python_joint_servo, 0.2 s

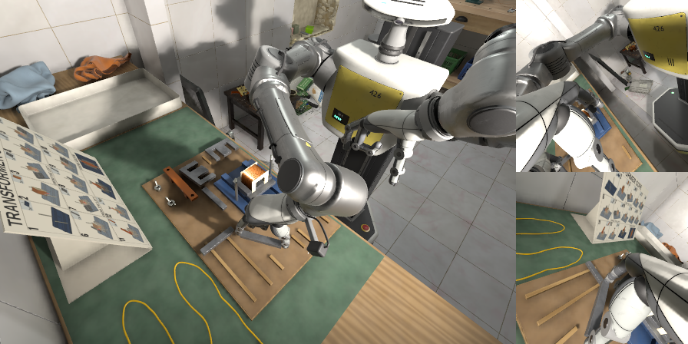R joints 110 7 -86 47 -100 107 -64, 650 116 89, 1 -2 -100, 49 -87 2, 63, tips 10 -3 134, 16 104 136, 7 48 68, -11 47 60. L joints 110 89 -70 126 149 -69 -35, 414 191 244, 0 -1 -100, 14 99 -1, 103, tips 9 9 133, 26 -111 135, 7 -111 135, -11 -44 71. Torso joints 563. Base. Camera 844 303 602, -46 -49 -74, -75 66 3
right.servo_j([1.928, 0.118, -1.502, 0.820, -1.750, 1.876, -1.111])
right.gripper.move(0.063)
right.move_thumb(0.010, -0.003, 0.134)
right.move_index(0.016, 0.104, 0.136)
right.move_middle(0.007, 0.048, 0.068)
right.move_ring(-0.011, 0.047, 0.060)
left.servo_j([1.923, 1.559, -1.229, 2.202, 2.595, -1.211, -0.610])
left.gripper.move(0.103)
left.move_thumb(0.009, 0.009, 0.133)
left.move_index(0.026, -0.111, 0.135)
left.move_middle(0.007, -0.111, 0.135)
left.move_ring(-0.011, -0.044, 0.071)
torso.move(0.563)
base.move(0.000, 0.000, 0.000)

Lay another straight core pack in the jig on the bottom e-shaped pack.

right.servo_j([1.971, 0.105, -1.607, 0.773, -1.597, 1.912, -0.994])
right.gripper.move(0.048)
right.move_thumb(0.009, 0.010, 0.136)
right.move_index(0.016, 0.093, 0.138)
right.move_ring(-0.011, 0.046, 0.060)
left.servo_j([1.924, 1.559, -1.228, 2.201, 2.595, -1.212, -0.609])
left.gripper.move(0.104)
left.move_thumb(0.009, 0.008, 0.133)
left.move_index(0.026, -0.110, 0.135)
left.move_ring(-0.011, -0.043, 0.071)
